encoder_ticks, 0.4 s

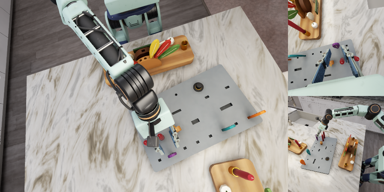R joints 26 67 65 63 -66 52 17, 801 59 146, 48 14 -87, 26 -97 -1, 43. Torso joints 438. Camera 811 76 700, -33 -11 -94, 16 97 -17
2345,2809,2792,2759,1296,2637,2241,43,438

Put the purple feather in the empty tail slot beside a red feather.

2307,2854,2768,2698,1291,2622,2225,43,438
